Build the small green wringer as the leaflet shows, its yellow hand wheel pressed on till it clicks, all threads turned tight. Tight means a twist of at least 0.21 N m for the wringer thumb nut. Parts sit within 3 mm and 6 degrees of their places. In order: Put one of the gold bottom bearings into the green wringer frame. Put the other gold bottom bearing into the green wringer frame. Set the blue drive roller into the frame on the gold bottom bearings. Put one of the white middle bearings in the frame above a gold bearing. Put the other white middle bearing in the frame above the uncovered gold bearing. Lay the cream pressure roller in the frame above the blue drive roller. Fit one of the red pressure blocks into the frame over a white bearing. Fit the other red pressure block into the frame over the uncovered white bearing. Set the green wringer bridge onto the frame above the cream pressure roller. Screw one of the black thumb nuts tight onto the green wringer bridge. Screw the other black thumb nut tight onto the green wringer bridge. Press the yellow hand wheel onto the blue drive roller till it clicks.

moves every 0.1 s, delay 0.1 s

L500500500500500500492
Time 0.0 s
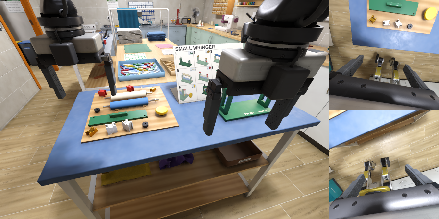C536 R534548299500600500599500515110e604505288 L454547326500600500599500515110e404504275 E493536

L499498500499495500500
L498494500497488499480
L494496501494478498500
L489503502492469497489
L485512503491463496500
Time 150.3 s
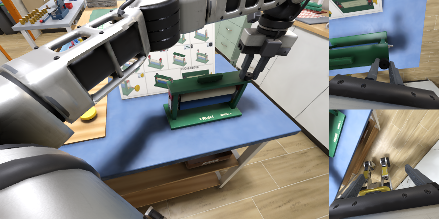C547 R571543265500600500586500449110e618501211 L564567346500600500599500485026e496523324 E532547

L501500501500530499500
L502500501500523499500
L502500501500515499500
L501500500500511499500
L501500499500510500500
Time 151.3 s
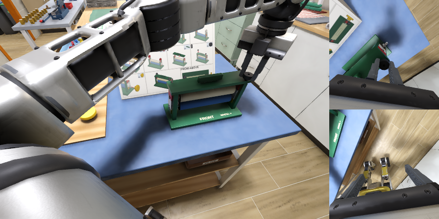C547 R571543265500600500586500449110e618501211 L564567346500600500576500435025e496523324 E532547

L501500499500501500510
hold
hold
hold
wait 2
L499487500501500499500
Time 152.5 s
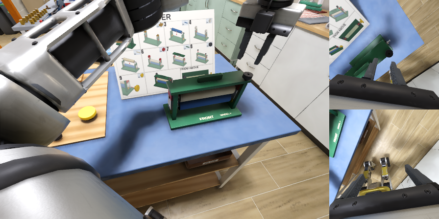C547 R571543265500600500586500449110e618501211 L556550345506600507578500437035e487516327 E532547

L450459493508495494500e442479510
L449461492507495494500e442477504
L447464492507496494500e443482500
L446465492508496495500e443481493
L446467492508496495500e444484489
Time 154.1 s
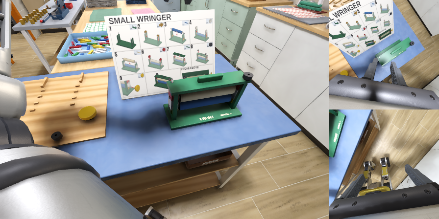C547 R571543265500600500586500449110e618501211 L506517337522591536586500449035e431502325 E532547

L499500500 B500500530
B500500539
B500500548
L499500500 B500500555
R499500501 B500500562
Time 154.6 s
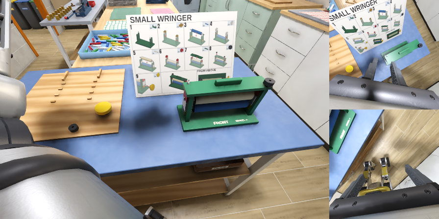C547 R571543265500600500586500449110e618501211 L506517337522591536586500449035e431502325 E532547

B500500568
B500500573
B500500576
B500500579
L499500500 B500500582
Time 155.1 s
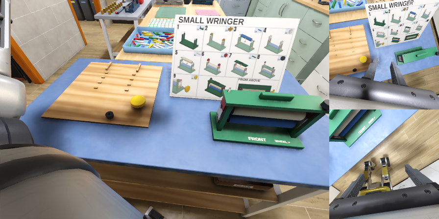C547 R571543265500600500586500449110e618501212 L506517337522591536586500449035e431502325 E532547

B500500583
B500500583
B500500582
B500500579
B500500576
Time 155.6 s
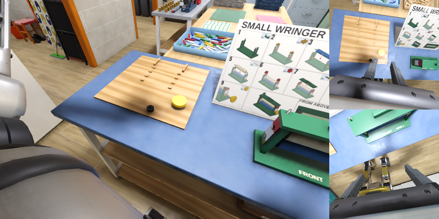C547 R571543265500600500586500449110e618501212 L506517337522591536586500449035e431502325 E532547

B500500572
B500500567
L501500500 B500500560
B500500553
B500500546
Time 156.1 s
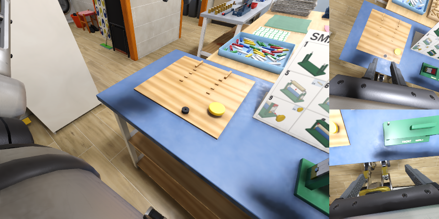C547 R571543265500600500586500449110e618501212 L506517337522591536586500449035e431502325 E532547

B500500538
B500500529
R501500499 L501500500 B500500520
B500500511
L501500500
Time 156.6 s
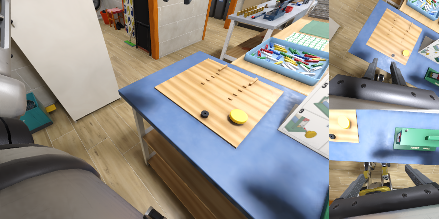C547 R571543265500600500586500449110e618501212 L506517337522591536586500449035e431502325 E532547

hold
hold
hold
E498499
E483498
E455494
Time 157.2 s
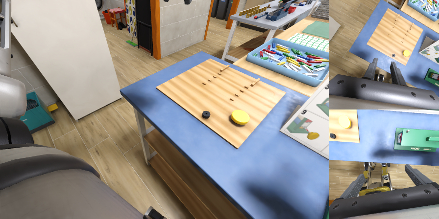C547 R571543265500600500586500449110e618501212 L506517337522591536586500449035e431502325 E532547

E420490
E389486
E369483
E363482
E371483
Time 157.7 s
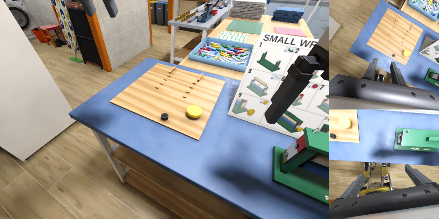C544 R551544289500600500599500488110e616502260 L463518329505591542599500488035e399503288 E508544

E394487
E428491
hold
hold
hold
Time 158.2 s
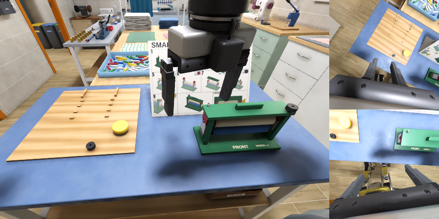C540 R515546306500600500592500539110e586503313 L419520296484591539592500539035e385504228 E478540

hold
hold
hold
R499499500500501500489
R494496501500508500500
R486494503500517500483
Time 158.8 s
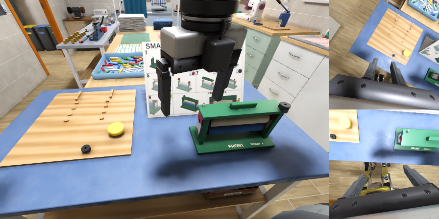C540 R514545306500600500592500539099e584503314 L418520294483591539591500541035e385504226 E477540

R469501506500528500500
R452511508500535500488e456483509
R442521510500538500500e446484509
R440527511500537500490e442490508
R440530511500536501500
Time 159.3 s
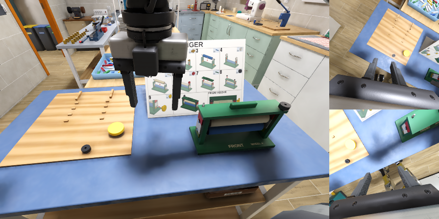C540 R492550309501600500599499484063e567496317 L418520294483591539591500541035e385504226 E477540

R440532512501534501491
R441534511501534501500
R442536511500534501491
R443537510500533501500e442517494
R445539510500533500500e442521490
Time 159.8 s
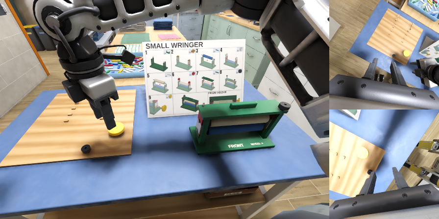C540 R461568315501600499570499428045e535499318 L418520294483591539591500541035e385504226 E477540

R447540510501534500500
R452540509501534501500
R465534506501529501500
R480525504501521501500
R492514502500512501500
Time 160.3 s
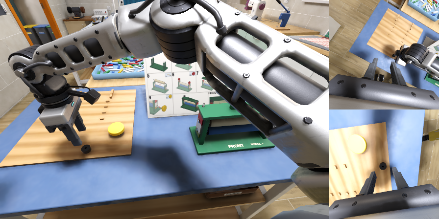C540 R437587318501600500520500402045e508513311 L418520294483591539591500541035e385504226 E477540

R498505501500504501500
hold
hold
R499511501
R499522502
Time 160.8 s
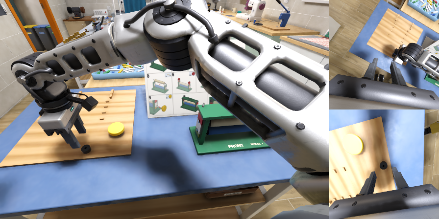C540 R436590318500600500514500401045e505516310 L418520294483591539591500541035e385504226 E477540

R500528502
R500527501
R500522500e498518503
R500516500e500515503
R500509500
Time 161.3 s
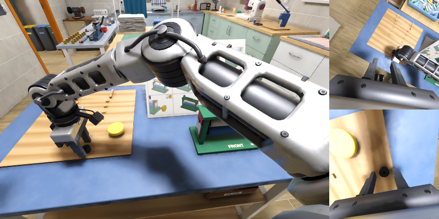C540 R436603319500600500514500401045e504524311 L418520294483591539591500541035e385504226 E477540

hold
hold
R500500500500500500468
hold
hold
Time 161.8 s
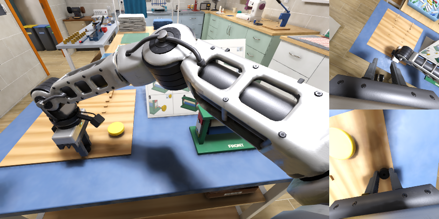C540 R436604319500600500514500401026e504525312 L418520294483591539591500541035e385504226 E477540

hold
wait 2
R501487500500497500500
R505474501500493500500
R521465504500481500500
R539463507500468500500
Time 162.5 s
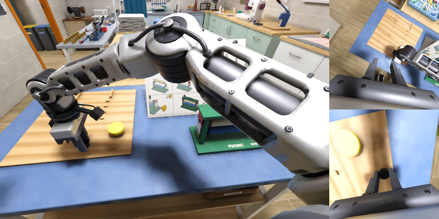C540 R438597319500600500522500402026e506522312 L418520294483591539591500541035e385504226 E477540

R553464510500463500500
R560468511500463499500
R562472511499464499500
R563474512499464499500e565485509
R564475512500465499500
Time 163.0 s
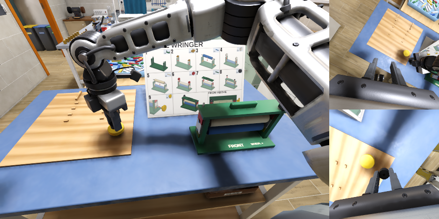C540 R466580325499600500577501436026e534509323 L418520294483591539591500541035e385504226 E477540

R565477512500466499500
R566479512500465499500
R566480512500464499500
R566481512500464499500e562506484
R566483512500463499500e559510480
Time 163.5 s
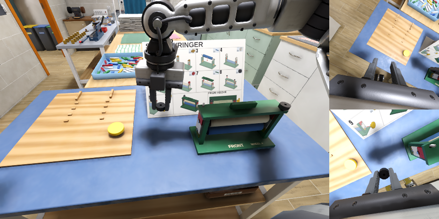C540 R501568332499600501600501495026e569508322 L418520294483591539591500541035e385504226 E477540

R564488511499461499500e553516479
R559494511500461499500e545518479
R541501508500468499500
R523506504500477499500
R509505502500488499500
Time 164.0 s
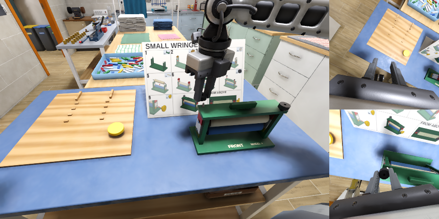C540 R528564338499600500583501556026e595515313 L418520294483591539591500541035e384504226 E477540

R503502501
hold
hold
R501502500
R501504500499500499500
R501505500
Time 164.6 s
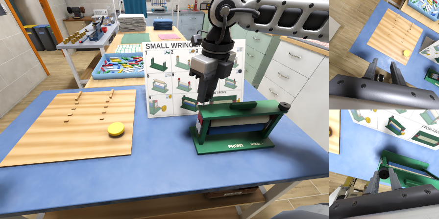C540 R529565338500600500579500561026e597517312 L418520294483591539591500541035e385504226 E477540

R500505500
R500505500
R500505500
R501506500
R500506500
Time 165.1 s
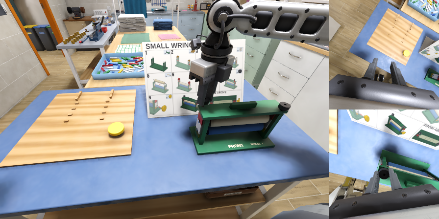C540 R530568338500600500579500561026e597517312 L418520294483591539591500541035e385504226 E477540

R500505500
hold
hold
R501502500500512499500
R501502500500525499500
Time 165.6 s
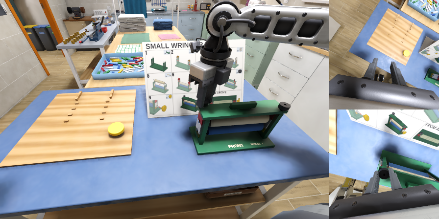C540 R530569338500600500580500560026e597518312 L418520294483591539591500541035e385504226 E477540

R501502500500539499500e500497499
R501502500500550499500
R501502500500556499500
R501502500500558499500e500496499
R501502500500558499500
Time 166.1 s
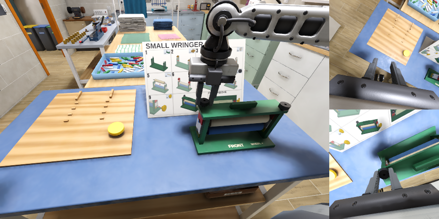C540 R529569338500600500598500482026e597517312 L418520294483591539591500541035e385504226 E477540

R501502500500557499500
R501502500500557499500e499495499
R501502500500557499500
R502502500500557499500
R502502500500558499500
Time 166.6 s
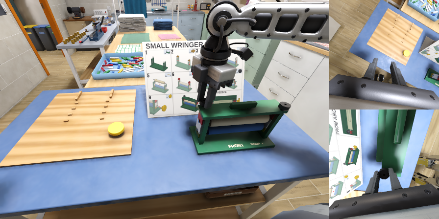C540 R529569338500600500535500406026e597515311 L418520294483591539591500541035e385504226 E477540

R502502500500558499500e499495499
R501502500500557499500
R501502500500557499500
R502502500500557499500e499495499
R502502500500558499500
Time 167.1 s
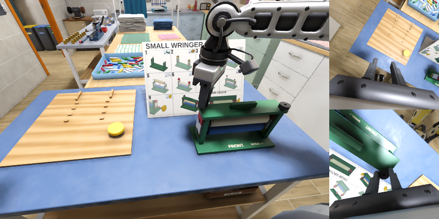C540 R529569338500600500437500422026e596513311 L418520294483591539591500541035e385504226 E477540

R502502500500558499500
R501502500500557500500e499494498
R501502500500557500500
R501502500500557499500e500502501
R501502500500557500500
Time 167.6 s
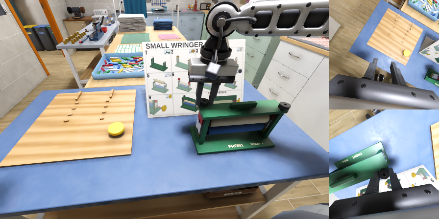C540 R530569338500600500401500515026e596510310 L418520294483591539591500541035e385504226 E477540

R501502500500558500500
R501502500500555499500
R501502500500542500500
R501501500500528500500e500496498
R501501500500521500500
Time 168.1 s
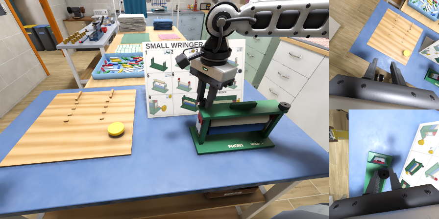C540 R530569338500600500449500586026e596511310 L418520294483591539591500541035e385504226 E477540

R501501500500519500500
R501501500500519500500
R501502500500520499500
R501501500500523499500
R501501500500525500500
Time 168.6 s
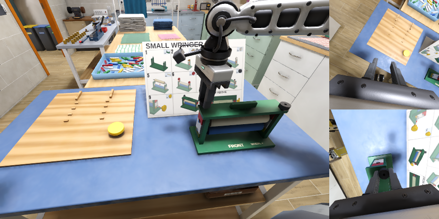C540 R530569338501600500483500599026e596510310 L418520294483591539591500541035e385504226 E477540

R501501500500517500500
hold
hold
R501501500500497500510
R501501500500494500500
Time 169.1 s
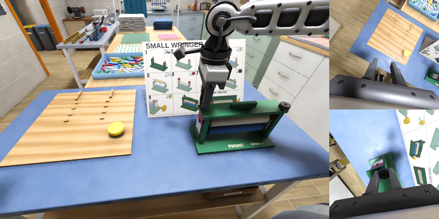C540 R530569338500600500502500600029e596509310 L418520294483591539591500541035e385504226 E477540

R500501500500488500500
R500500500500480500500e499498500
R500500500500466500500
R500499500500453500500
R500500500500447500500
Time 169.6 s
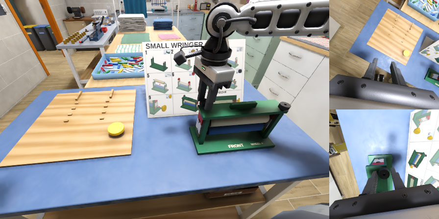C540 R530570338501600500462501592036e596510310 L418520294483591539591500541035e385504226 E477540

R500500500500445500500e500503501
R500500500500445500500
R499500500500445500500
R500500500500445500500
R500500500499445500500e500502501
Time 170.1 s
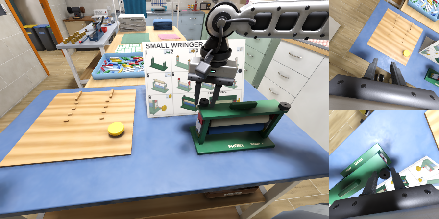C540 R530570338501600500402501518036e596512311 L418520294483591539591500541035e385504226 E477540

R500500500499445500500
R500500500500445500500
R500501500500445500500
R500500500500445501500e501502500
R500500500499445501500
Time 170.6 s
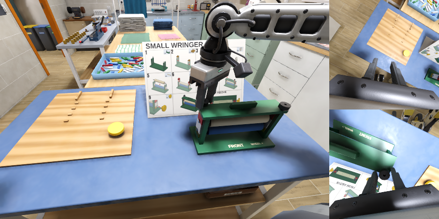C540 R530570338501600500433501426036e596515311 L418520294483591539591500541035e385504226 E477540

R500500500500445500500
R500500500500446500500
R500500500500445500500e500501500
R500500500500445500500
R500500500500445500500
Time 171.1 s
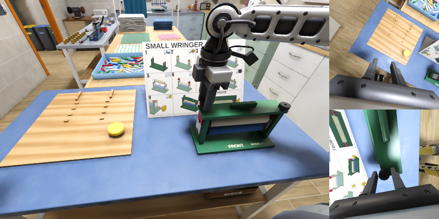C540 R530570338500600500527500404036e597516312 L418520294483591539591500541035e385504226 E477540

R500500500499445500500
R500500500499445500500e499501501
R500500500500445500500
R500500500500445500500
R500500500500445500500
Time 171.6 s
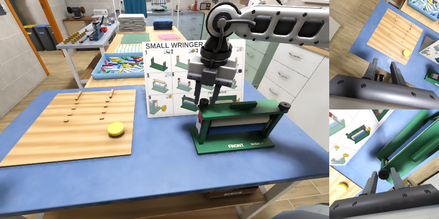C540 R530570338500600500596500471036e597518312 L418520294483591539591500541035e385504226 E477540

R500500501500447500500e500500500
R500500500499457500500
R500500500499469500500
R500501500500483500500
hold
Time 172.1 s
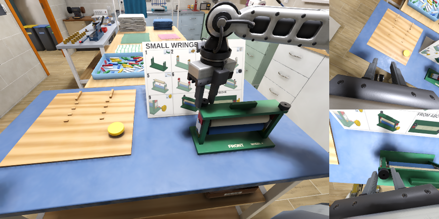C540 R530570338501600499589500546036e597519312 L418520294483591539591500541035e385504226 E477540

R500499500500499500500
R500499500500500500477
R500500500
hold
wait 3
R501500500500511500500
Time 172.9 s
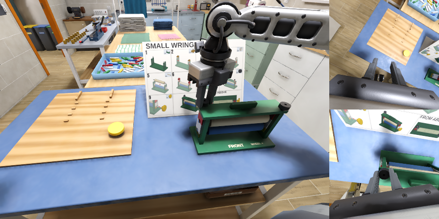C540 R530570338500600500588500548027e597519312 L418520294483591539591500541035e385504226 E477540

R501500500500525500500
R501500500500539500500
R501500500500549500500e500497499
R501500500500554499500
R501500500500556499500
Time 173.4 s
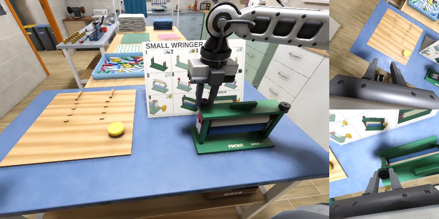C540 R530570338500600499600500499027e597518312 L418520294483591539591500541035e385504226 E477540

R501500500501556499500e500496499
R501500500500555499500
R502500500500555499500
R502500500500556499500e499495499
R502500500500555499500
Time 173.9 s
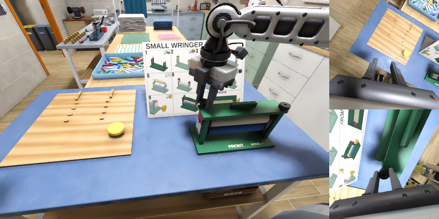C540 R529570338500600500553500415027e597517312 L418520294483591539591500541035e385504226 E477540

R502500500500555499500
R502500500500555499500
R502500500500555499500e498494499
R502500500500555499500
R502500500500556499500
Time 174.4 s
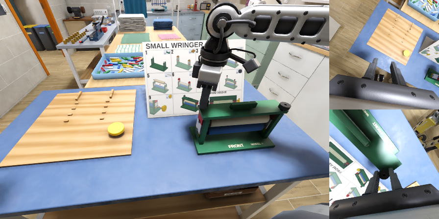C540 R529570338500600500456500410027e597515311 L418520294483591539591500541035e385504226 E477540

R502500500500556499500
R502500499500555499500e498494499
R501500499500555499500
R501500499500555499500
R501500499500555499500e499495499
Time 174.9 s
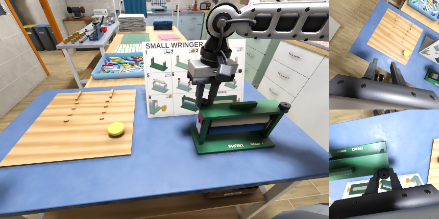C540 R529570338500600500401500489027e596513311 L418520294483591539591500541035e385504226 E477540

R501500499500552499500
R501500499499540499500
R501500499499527499500
R501500499500520499500
R501500499500518500500
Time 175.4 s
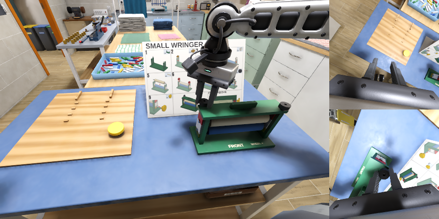C540 R530570338500600500423500564027e596512310 L418520294483591539591500541035e385504226 E477540

R501500500499518500500e499495499
R501500500499521500500
R501500500500533499500
R501500500500544499500
R501500500500542500500
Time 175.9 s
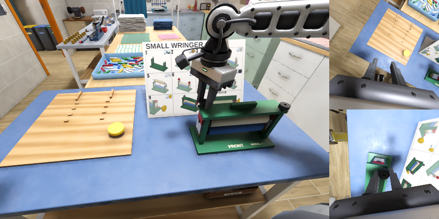C540 R530570338500600500456500590027e596511310 L418520294483591539591500541035e385504226 E477540

R501500500500532500500
R501500500500517500500
R501500500500506500500
hold
hold
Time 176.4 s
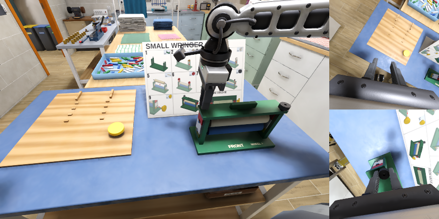C540 R530570338500600500503500600027e596510310 L418520294483591539591500541035e385504226 E477540

R501500500500497500510
R501500500500493500509e499497499
R501500500500487500500
R500500500500479500500
R499500500499465500500
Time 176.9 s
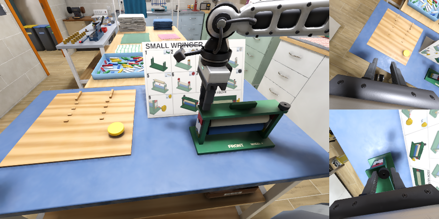C540 R530570338500600500493500600036e596509310 L418520294483591539591500541035e385504226 E477540

R500500500499452500500
R500500500500445500500
R500500500500444500500e500503501
R500500500500444500500
R500500500500444500500
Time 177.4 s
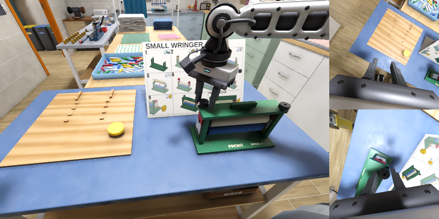C540 R530570338501600500421501561036e596512311 L418520294483591539591500541035e385504226 E477540

R500500500500444500500e501503501
R500500500500444500500
R500500500500444500500
R500500500499444500500e500504501
R500500500499444500500
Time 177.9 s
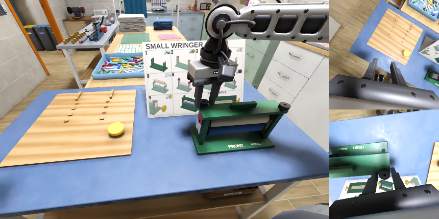C540 R530570338501600500407501464036e596514311 L418520294483591539591500541035e385504226 E477540

R500500500500444501500e500502500
R500500500500444501500
R500500500500444500500
R500500500499444500500
R500500500499444500500e499501501
